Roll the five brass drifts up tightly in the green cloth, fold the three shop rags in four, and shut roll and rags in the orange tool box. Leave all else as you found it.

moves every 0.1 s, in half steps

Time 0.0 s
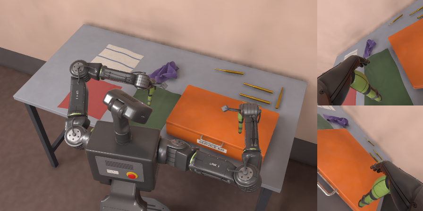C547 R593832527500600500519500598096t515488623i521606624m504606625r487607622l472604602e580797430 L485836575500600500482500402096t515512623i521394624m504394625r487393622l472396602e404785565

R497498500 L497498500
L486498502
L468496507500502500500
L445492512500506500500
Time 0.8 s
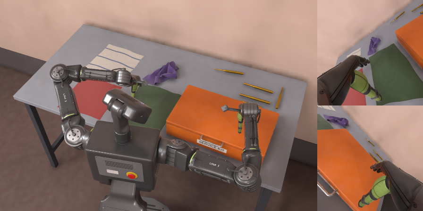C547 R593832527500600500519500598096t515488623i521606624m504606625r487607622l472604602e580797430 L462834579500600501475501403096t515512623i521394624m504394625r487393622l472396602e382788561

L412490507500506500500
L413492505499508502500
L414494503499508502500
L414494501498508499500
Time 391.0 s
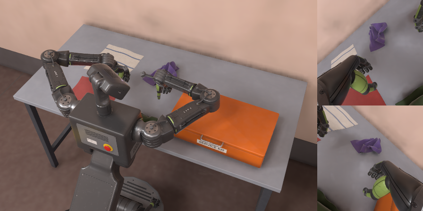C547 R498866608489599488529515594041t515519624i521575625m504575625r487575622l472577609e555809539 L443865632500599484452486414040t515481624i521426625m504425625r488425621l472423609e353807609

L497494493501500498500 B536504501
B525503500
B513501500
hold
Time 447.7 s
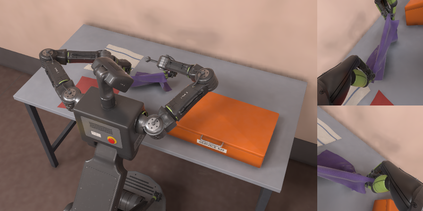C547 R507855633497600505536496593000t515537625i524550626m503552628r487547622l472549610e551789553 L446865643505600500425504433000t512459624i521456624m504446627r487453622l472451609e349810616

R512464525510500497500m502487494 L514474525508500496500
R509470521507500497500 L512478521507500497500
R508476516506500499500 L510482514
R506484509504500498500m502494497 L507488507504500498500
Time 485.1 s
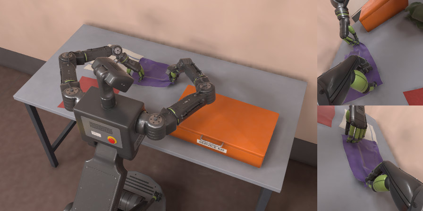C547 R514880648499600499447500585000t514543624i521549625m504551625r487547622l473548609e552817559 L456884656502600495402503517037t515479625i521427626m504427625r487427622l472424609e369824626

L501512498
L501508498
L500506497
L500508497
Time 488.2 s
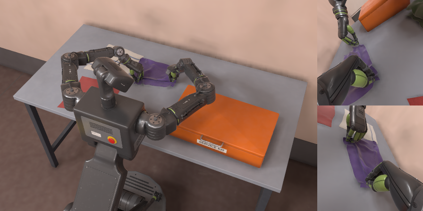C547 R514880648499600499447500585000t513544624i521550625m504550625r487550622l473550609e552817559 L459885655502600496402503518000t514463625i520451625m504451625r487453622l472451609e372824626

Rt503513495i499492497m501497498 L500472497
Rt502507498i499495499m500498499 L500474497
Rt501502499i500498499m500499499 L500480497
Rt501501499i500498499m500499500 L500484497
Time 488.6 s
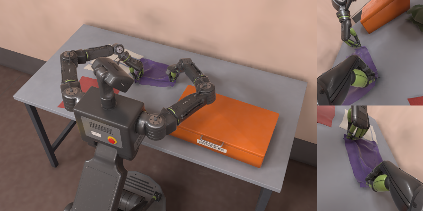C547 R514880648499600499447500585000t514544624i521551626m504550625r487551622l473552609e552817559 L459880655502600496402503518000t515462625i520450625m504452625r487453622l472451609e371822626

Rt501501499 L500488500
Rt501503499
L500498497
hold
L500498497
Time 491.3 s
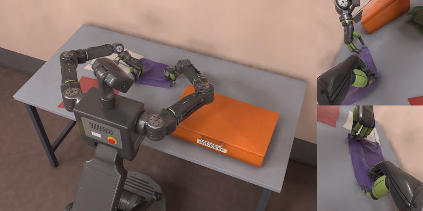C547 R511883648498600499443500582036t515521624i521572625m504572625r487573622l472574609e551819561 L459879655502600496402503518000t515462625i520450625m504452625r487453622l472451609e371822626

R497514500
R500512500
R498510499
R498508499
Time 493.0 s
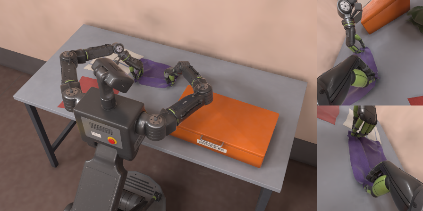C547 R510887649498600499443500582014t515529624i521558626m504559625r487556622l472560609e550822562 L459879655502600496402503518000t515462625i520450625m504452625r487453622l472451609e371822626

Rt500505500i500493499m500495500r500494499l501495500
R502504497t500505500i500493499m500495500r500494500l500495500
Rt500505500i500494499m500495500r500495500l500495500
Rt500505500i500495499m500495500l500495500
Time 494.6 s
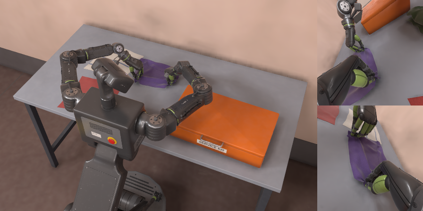C547 R510887650498600499443500582000t515536625i520550625m504549625r487547621l472549609e549822562 L459879655502600496402503518000t515462625i520450625m504452625r487453622l472451609e371822626

R500504500
hold
R498504499
hold
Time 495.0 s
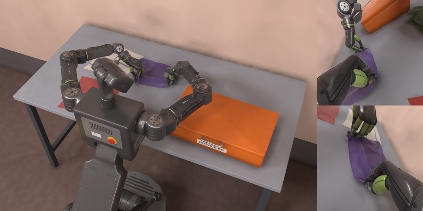C547 R510887650498600499443500582000t515536625i520550625m504549625r487547621l472549609e549822563 L459879655502600496402503518000t515462625i520450625m504452625r487453622l472451609e371822626

R498504499
hold
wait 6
R500498497
R500492497
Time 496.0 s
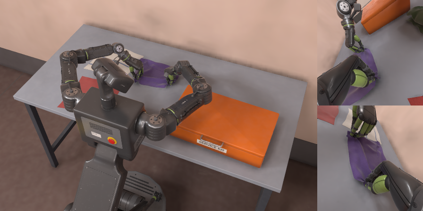C547 R510886650498600499443500582000t515536625i520550626m504549625r487547621l472549609e549822563 L459879655502600496402503518000t515462625i520450625m504452625r487453622l472451609e371822626

R500482497
R501474496
R501472496
R500476497
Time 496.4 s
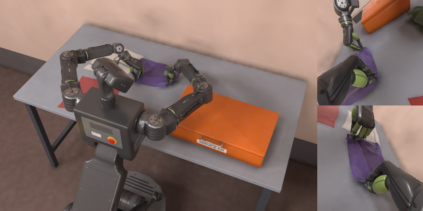C547 R510882650498600499443500582000t516538624i520550625m504548625r487547621l472549609e549820562 L459879655502600496402503518000t515462625i520450625m504452625r487453622l472451609e371822626

R501482498
R501488498
hold
R500496497
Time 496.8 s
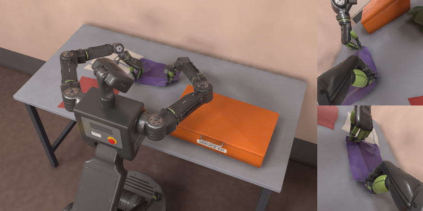C547 R510880650498600499443500582000t516538624i520550625m504548625r487547621l472549609e550819562 L459879655502600496402503517000t515462625i520450625m504452625r487453622l472451609e371822626

hold
hold
R502486501e499490502 L502486504502498501500
R505474503503502500500e498484503 L504474512503496500500
R507460507504504498500e499480502 L507460522504492501500
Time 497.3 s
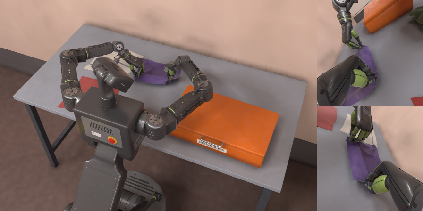C547 R511877651499600500444499583000t516538624i520550625m504548625r487547621l472549609e550816562 L460876657502600497401503515000t515462625i520450625m504452625r487453622l472451609e372820627

R510452507504506498500e499478502 L506452526504490501500
R512444511506508499500e500468497 L508442530506490499500
R510448510504508498500e496476502 L506448529506490499500
R509440511504508498500e495476504 L509442529506488499500
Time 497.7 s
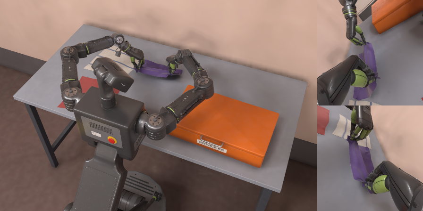C547 R513865654500600503449497586000t516538624i520550626m504548625r487547621l472549609e550811562 L461865664503600501400503508000t515462625i520450626m504452625r487453622l472451609e374815627

R508444510504506498500e494474501 L508444527504488501500
R509444511507508497500 L508442527506490499500
R508446510507508497500 L509444526507490497500
R509444509508508499500 L507444525508488496500
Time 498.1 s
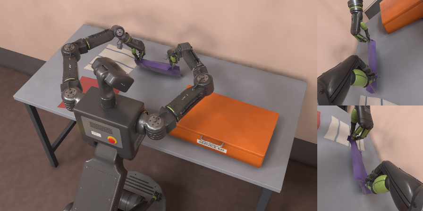C547 R514855657502600507453495588000t516538624i520550626m504548625r487547621l472549609e549805561 L463854670504600504400504501000t515462625i521449626m504452625r487453622l472451609e376810627

R509442509510510497500 L507444525509486494500
R509444509510510497500 L507444525509486494500e508472499
R508444510510510497500 L507442525509488494500e511472498
R509442511511510498500 L507442525509488494500e511476498
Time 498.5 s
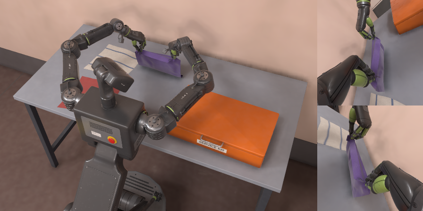C547 R516842660504599515460488591000t516538624i520550626m504548625r487547621l472549609e549799560 L465841677508599512401509490000t515461625i521449626m504452625r487453622l472451609e377804627

R508442510511510498500 L507444525509488494500e511480498
R509442509510510497500 L508442523509488494500e514476498
R509444509510510497500 L507444522509488494500
R508442510510510497500e488474499 L507442522509488494500
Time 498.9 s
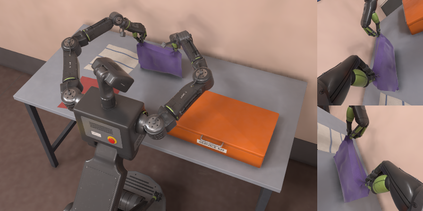C547 R518829663507597522467482593000t516538624i520550626m504548625r487547621l472549609e547793559 L467829683511598518403514482000t515461625i521448626m504452625r487453622l472451609e380799626

R506442509510508497500e487472501 L507442522507488493500
R504450508508508499500e487478501 L507448517506488495500
R504458508508508499500e490484500 L507456515508490496500
R502466504506506499500e492488501 L505468511507492497500
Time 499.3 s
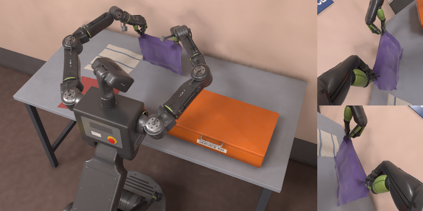C547 R519820665510596526472477593000t516538624i520550626m504548625r487547621l472549609e545788559 L468820687513596523405519476000t515461625i521449626m504452625r487453622l472451609e382795625

R502474501504502498500 L503474507
R501486498503502500500 L502486501501498498500
R501494498
hold
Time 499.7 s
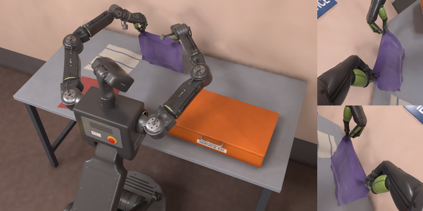C547 R520817666510595528473476593000t516538624i520550626m504548625r487547621l472549609e545787559 L469817688514596525406520474000t515461625i521448626m504452625r487453622l472451609e383793625

hold
hold
hold
hold
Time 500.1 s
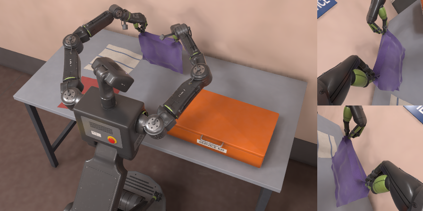C547 R520817666510595528473476593000t516538624i520550626m504548625r487547621l472549609e545787559 L469817688514596525406520474000t515461625i521448626m504452625r487453622l472451609e383793625

hold
hold
hold
hold
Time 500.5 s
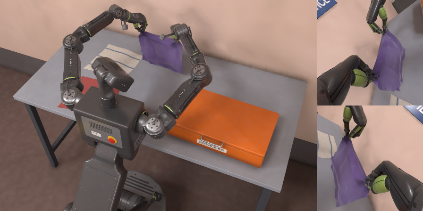C547 R520817666510595528473476593000t516538624i520550626m504548625r487547621l472549609e545787559 L469817688514596525406520474000t515461625i521449626m504452625r487453622l472451609e383793625

hold
hold
hold
hold
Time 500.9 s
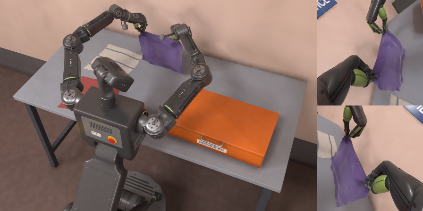C547 R520817666510595528473476593000t516538624i520550626m504548625r487547621l472549609e545787559 L469817688514596525406520474000t515461625i521449626m504452625r487453622l472451609e383793625

hold
hold
hold
hold
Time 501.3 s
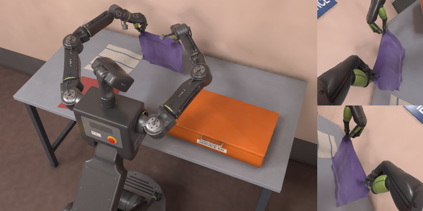C547 R520817666510595528473476593000t516538624i520550626m504548625r487547621l472549609e545787559 L469817688514596525406520474000t515461625i521449626m504452625r487453622l472451609e383793625

hold
hold
hold
hold
hold
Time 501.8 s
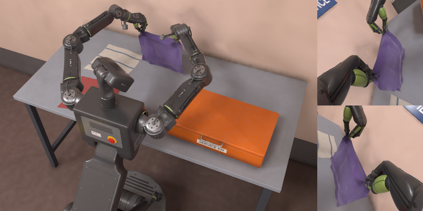C547 R520817666510595528473476593000t516538624i520550626m504548625r487547621l472549609e545787559 L469817688514596525406520474000t515461625i521449626m504452625r487453622l472451609e383793625

R499510492 L496508492499500502500
R495522487497500500500 L493522485496500502500
R492532477493500503500 L490532476496500502500
R489536468493500503500 L487536469495500504500
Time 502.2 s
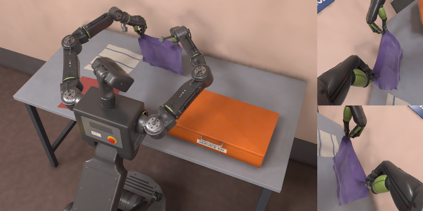C547 R519822664510596526473477594000t516538624i520550626m504548625r487547621l472549609e546788558 L468821685512597523405518474000t515461625i521449626m504452625r487453622l472451609e380795625

R484534460493500503500 L483532461493500503500
R482530453493500503500e515496479 L481528455493500503500
R481526450493500503500 L478526451493500503500e464500492
R481524447493500503500 L477526449493500503500
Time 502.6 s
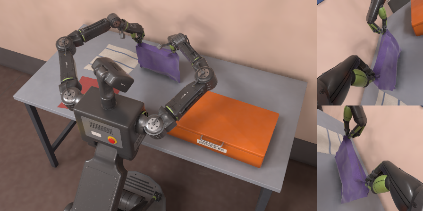C547 R515829654508597521474481595000t516538624i520550626m504548625r487547621l472549609e550787552 L464829676510598518405515473000t515461625i521449626m504452625r487453622l472451609e372796624

R481526450493500503500 L480524452493500503500
R482530453493500503500 L482530453492500504500
R484532457492500504500 L482532456492500504500
R484534457490500503500 L481534457492500504500
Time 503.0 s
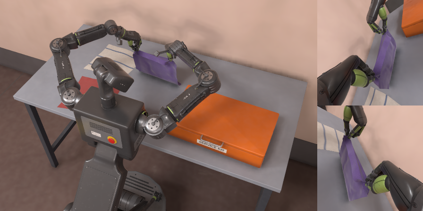C547 R510836644505598517474485595000t516538624i520550626m504548625r487547621l472549609e554788548 L460835666508599514405512472000t515461625i521449626m504452625r487453622l472451609e365798622

R484534457492500501500 L481534457492500504500
R482536456493500503500 L481534457492500504500e477504491
R484536457492500504500e508504489 L481534457493500503500
R484536457492500504500 L483536459493500503500
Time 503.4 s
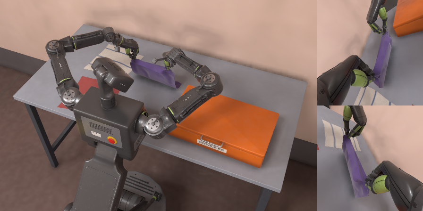C547 R507844635503599511475490596000t516538624i520550626m504548625r487547621l472549609e556789545 L456843657506599508404508472000t515461625i521449626m504452625r487453622l472451609e359799620

R483534459493500503500 L482538460492500504500
R483536459492500501500 L483536459492500504500
R484536460493500503500 L483534459493500503500
R484536457493498503500 L483534459493500503500
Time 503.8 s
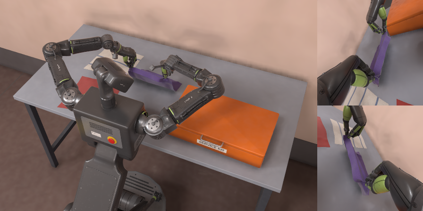C547 R503852627501600506475494597000t516539624i520550626m504548625r487547621l472549609e558791544 L452851648504600503404504471000t515461625i521449626m504452625r487453622l472451609e355802618

R484538457493498503500 L481536457493500503500
R486536458493500503500e505508496 L483536459495500504500
R485532462e502502497 L484532464496500502500
R487524469496500502500e504508498 L486524471496500502500
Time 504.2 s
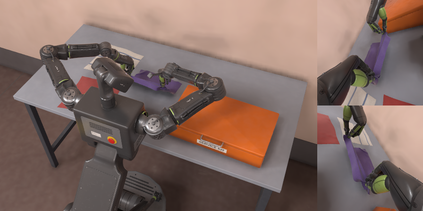C547 R499860618499600502475498597000t516539624i520550626m504548625r487547621l472549609e559793542 L448859640502600499404502471000t515461625i521449626m504452625r487453622l472451609e351805617

R490520476e503508500 L489518478496500502500
R495512482497500500500e503506500 L493512483
R498506489 L495508489
hold
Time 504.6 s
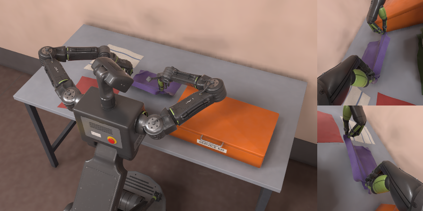C547 R498863614498600500475500597000t516539624i520550626m504548625r487547621l472549609e560794542 L447863636501600497404500471000t515461625i521449626m504452625r487453622l472451609e349806616

hold
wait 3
R497502493 L497500493499498502500
R495506487497502500500 L495506487496498502500
R493512478494506501500 L492512477496496502500
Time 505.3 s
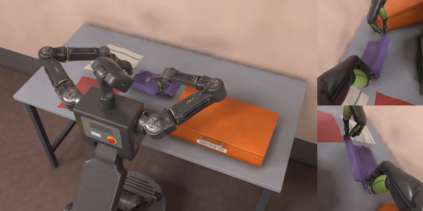C547 R497864613498600499475501597000t516539624i520550626m504548625r487547621l472549609e560795542 L446864635501600496404499470000t515461625i521449626m504452625r487453622l472451609e349806616

R491516474494506501500 L490516473496494502500e492496494
R491520474493506503500 L490518473495494504500e495498497
R491522474493506503500 L491520474495494504500e498502499
R491522474493506503500 L491522474495496504500
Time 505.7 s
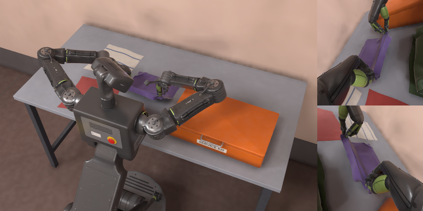C547 R495869608496600494480505598000t516539624i520550626m504548625r487547621l472549609e560797543 L444868629499600492406496466000t515461625i521449626m504452625r487453622l472451609e348806615

R491522474496506502500 L492522477493496503500
R493522475494508501500 L492522477493494503500
R492524477493508503500 L492522480495494504500
R493524478490506503500 L494524481492494504500
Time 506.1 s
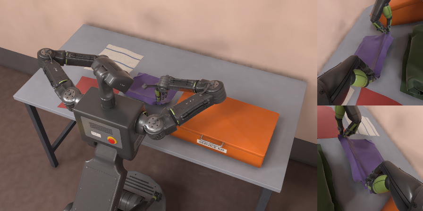C547 R493874603494599490485509598000t516539624i520550626m504548625r487547621l472549609e561800544 L442873625497599487407493463000t515461625i521449626m504452625r487453622l472451609e347808615

R493526478488508504500 L494526484488494506500
R494526481488508504500 L494528484488494506500
R495528482489508505500e496506509 L495526487491494506500
R494524484493504503500e496508509 L495524487495496504500
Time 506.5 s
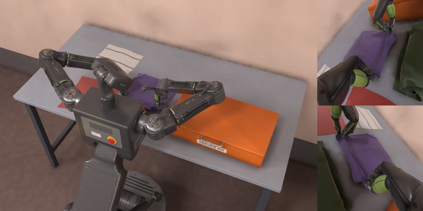C547 R491880599490598482490517598000t516539624i520550626m504548625r487547621l472549609e560802546 L441880621494598479410486460000t515461625i521448626m504452625r487453622l472451609e349810616

R495518487 L495520489
R498516489 L499516492
R499512492 L499510494
L500504497
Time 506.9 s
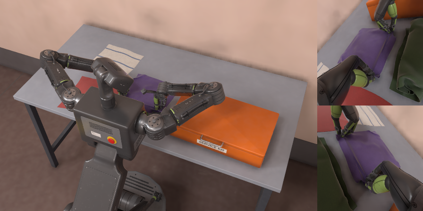C547 R490884597490598481491518598000t516539624i520550626m504548625r487547621l472549609e560805547 L441883620494597478410485459000t515461625i521449626m504452625r487453622l472451609e349811616

R500500497
hold
L498498499
Lt503473488l500499500
Rt501516494i500493497m500501499r500506501l499506501 Lt502483493i500509496m501499498r500494501l498494501
Rt500497499i501510501m500513501r499514501l498516501 Lt500503498i501491501m500487500r499486501l498484501
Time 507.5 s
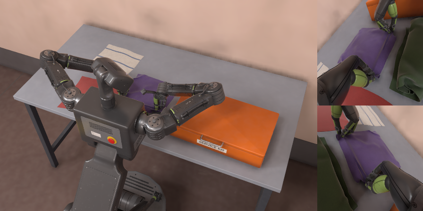C547 R490884596490598481491518598000t516539624i521551626m504548625r487548622l472550610e560805547 L440884620494597478410485459000t515460625i521448626m504451625r487451622l472450609e349812616

Rt499484500i501520500m500518501r499522500l499522501 Lt500517500i500481500m500475502r500477500l500477500
Rt499480501i500520500m500522501r500516500l501516500 Lt499521500i499481500m500480500r500483500l501483500
Ri500515499m500514500r501509499l501508499 Lt500517501i499485499r501491499l501490499
Rt500494500i500506499r501506500l502506499 Lt500507500i500494499r501494499l501495499
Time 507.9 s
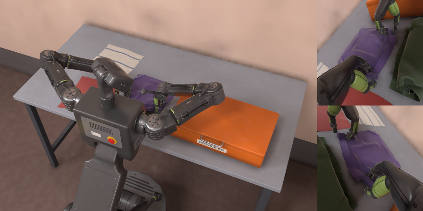C547 R490884596490598481491518598034t515522624i521571626m504570625r487568622l471571610e560805547 L440884620493597478410485459035t515478624i521429626m504428625r487431622l471428610e349812616

Rl501504499 Lt500501500m500499500
Lr500497500
hold
hold
R501498496 L500498497
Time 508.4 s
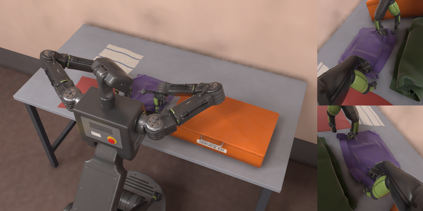C547 R490884596490598481491518598036t515521624i521573625m504572625r487572622l472575609e560805547 L440884620493597478410485459037t515479624i521427625m504427625r487427622l472425609e349812616

L498498496
R500498493 L493498495
R501496491 L493496495
R501494491 L493494495
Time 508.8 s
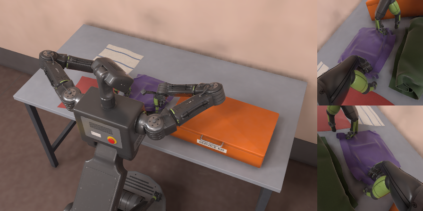C547 R491884595490598481491518598036t515521624i521573625m504572625r487572622l472575609e561805546 L439884619493597478410485459037t515479624i521427625m504427625r487427622l472425609e348812616

R501494491 L493492495
R500492493 L493490495
R500488493 L496488495
R499482494 L498482496
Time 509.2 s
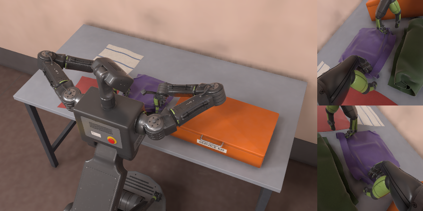C547 R491883594490598481490518598036t515521624i521573625m504572625r487572622l472575609e561804545 L438882619493597478410485459037t515479624i521427625m504427625r487427622l472425609e346811614

R501476496 L500476497
R501474496 L498474499
R500474497 L498474499
R500482497 L500482497
